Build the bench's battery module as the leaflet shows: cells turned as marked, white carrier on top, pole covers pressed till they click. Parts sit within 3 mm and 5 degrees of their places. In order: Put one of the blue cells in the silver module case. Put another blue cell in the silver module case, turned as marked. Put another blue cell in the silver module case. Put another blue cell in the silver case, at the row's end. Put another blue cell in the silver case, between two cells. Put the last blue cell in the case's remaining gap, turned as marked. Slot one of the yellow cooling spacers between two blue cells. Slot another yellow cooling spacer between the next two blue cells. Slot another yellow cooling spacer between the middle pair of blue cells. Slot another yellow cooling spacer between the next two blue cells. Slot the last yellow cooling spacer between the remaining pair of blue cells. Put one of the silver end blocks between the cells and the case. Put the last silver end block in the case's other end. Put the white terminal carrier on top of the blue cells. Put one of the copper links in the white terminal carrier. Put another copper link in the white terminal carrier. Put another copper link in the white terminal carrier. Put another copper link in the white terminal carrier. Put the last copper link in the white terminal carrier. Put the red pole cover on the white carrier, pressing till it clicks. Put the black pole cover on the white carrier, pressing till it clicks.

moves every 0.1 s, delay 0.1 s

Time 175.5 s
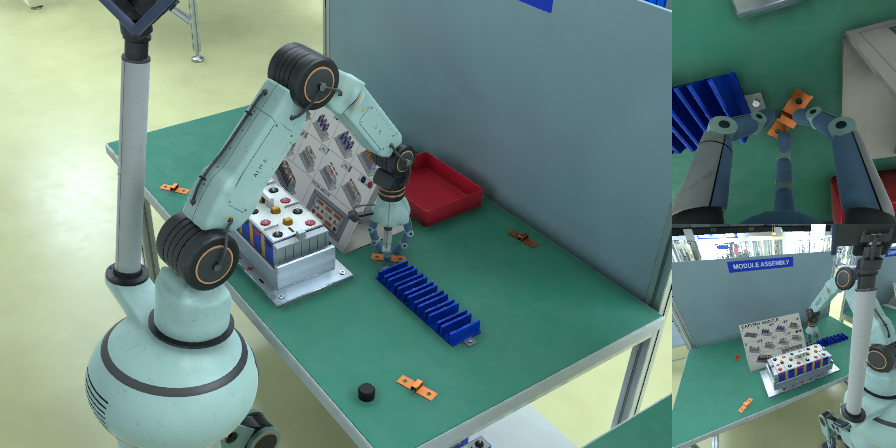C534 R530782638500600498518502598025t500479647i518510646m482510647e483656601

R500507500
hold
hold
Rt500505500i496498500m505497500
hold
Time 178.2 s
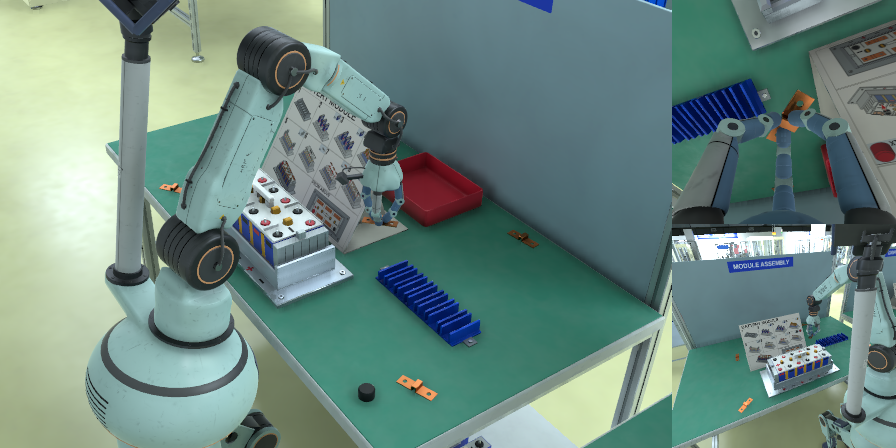C534 R522756638500600499530501595011t500488646i513507646m489506647e469644591

R457475499500520501500
R453479498500523501500
R451483498500524501500
R450487498500524502500
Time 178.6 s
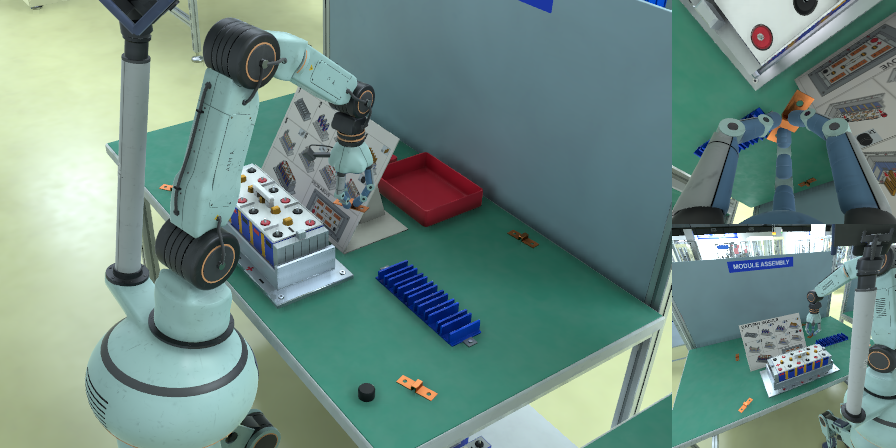C534 R504745637500600499557500582011t500488646i513507646m489507646e456637582

R452492499500522502500
R461498499501519501500
R472503499501514501500
R484504500500508501500
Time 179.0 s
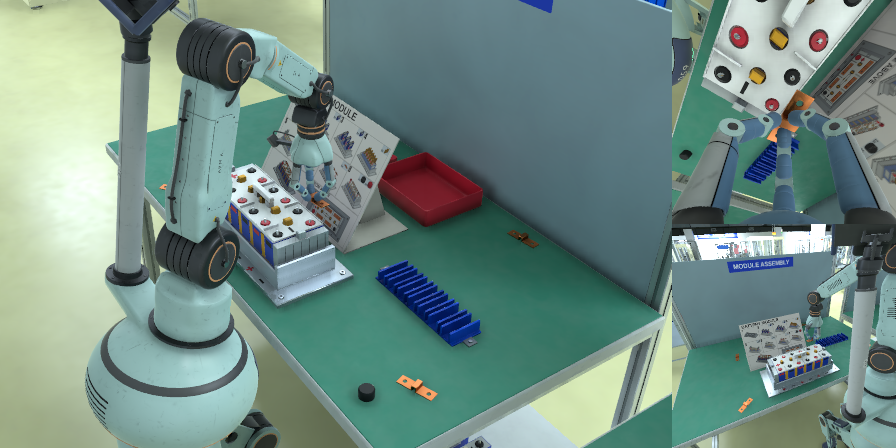C534 R484742637500600500581500559011t500488646i513507646m489507646e448634572

R494503501
hold
R500500500500500501500
hold
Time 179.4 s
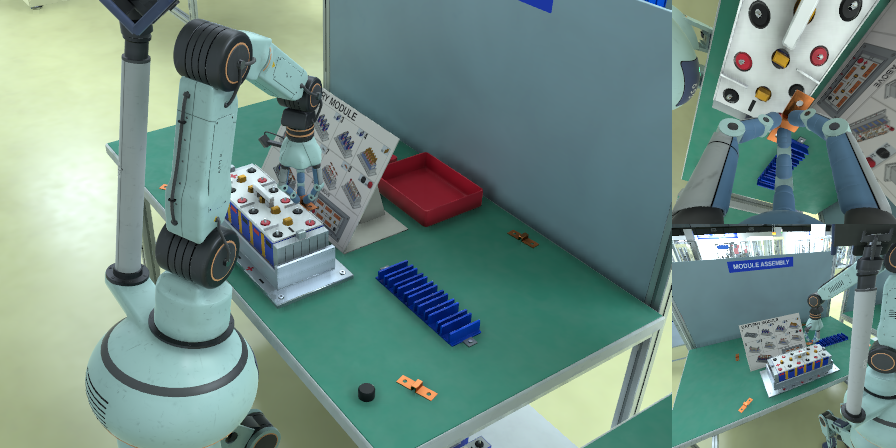C534 R480743637499600500585501553011t500488646i513507646m489507646e447634572

Ri493498497m506498497
R500505500
R500515499501501501500
R500518499502501501500
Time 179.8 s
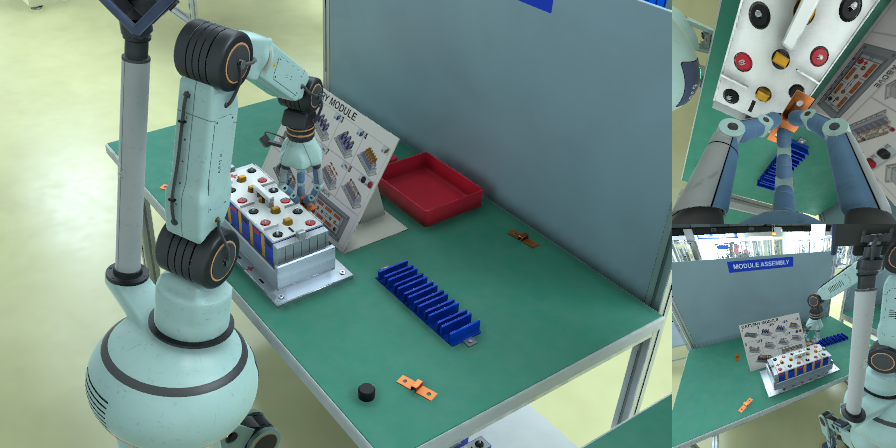C534 R480744637499600500585501553011t500488646i513507646m489506646e448634572

R500513500501501500500t500502499
R499508500
R500507500
R500507500
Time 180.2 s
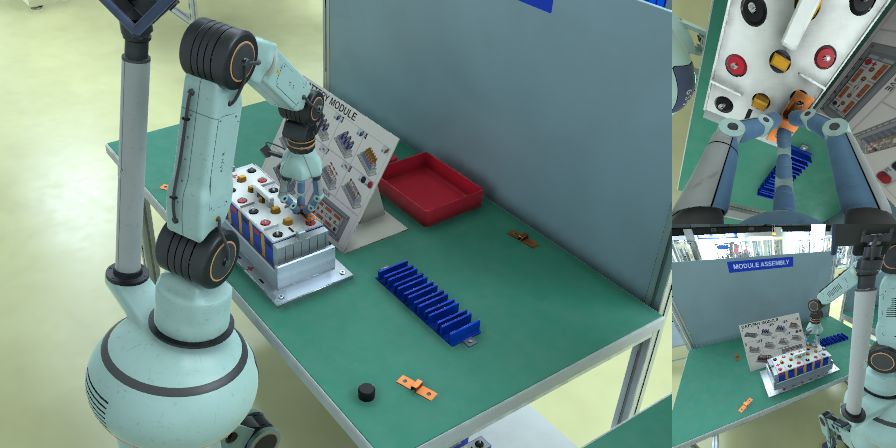C534 R479750637498600501586501551011t500488646i513507646m489506646e449634575

R500507500
R500505500
hold
hold
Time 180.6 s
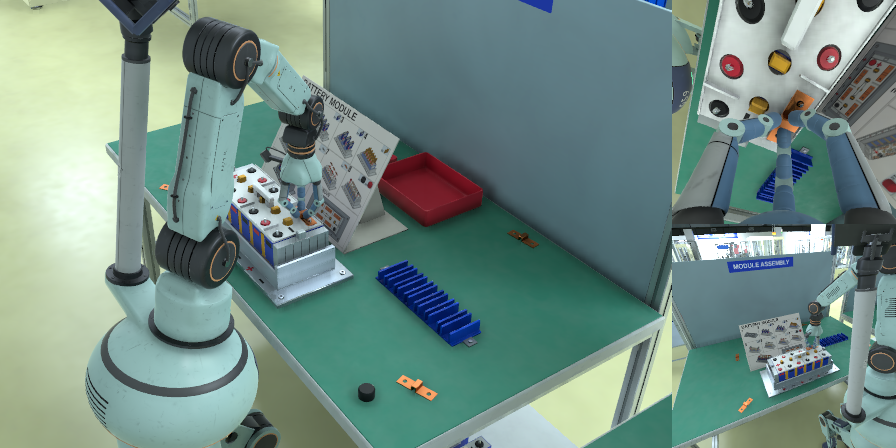C534 R480753637498600501586501551011t500488646i513507646m489506646e450635577

hold
Rt500501500i496499499m503499499
Rt500499500i499500500m501500500
Rt500498500i502501500m498501500
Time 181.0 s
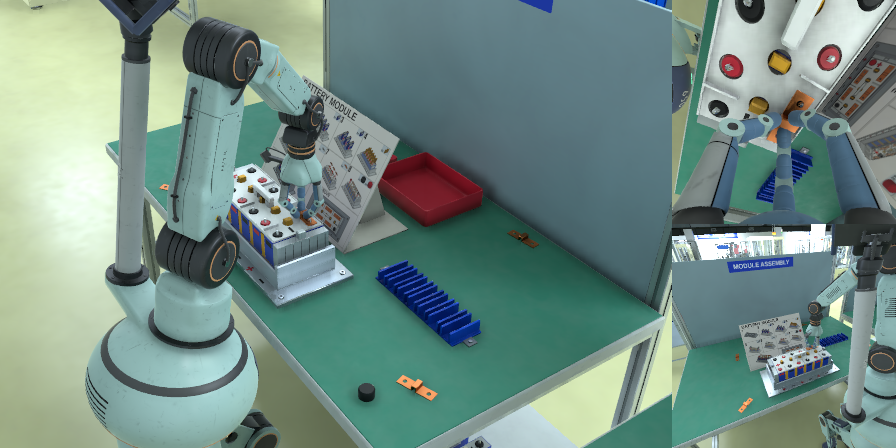C534 R480753637498600501586501551011t500488646i513507646m489506646e450635577

Rt500496500i504502500m496502500
Rt500492500i507504499m492505499
Ri506504500m493504500
Rt500495500i503502500m495503500
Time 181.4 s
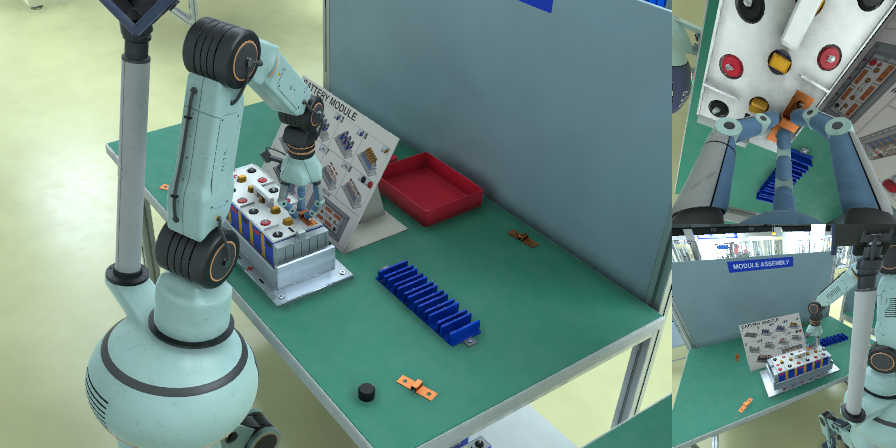C534 R480753637498600501586501551019t500483646i516509647m485508646e450635577

hold
Rt500498501m498501501
hold
Rt500498501
R500499500
R500493500t500501500i497499499m503498499
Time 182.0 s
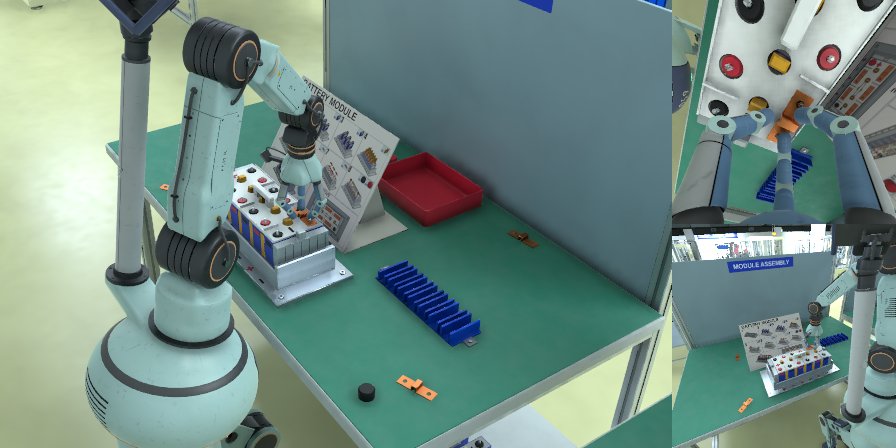C534 R480753637498600501586501551028t500479646i520511647m481512647e450635577

R501485500t500504499i494497498m506496498
R507478501501501499500t500505498
R517474503501503498500t500500501i501500501m499500501
R529475505501506498500t500498501
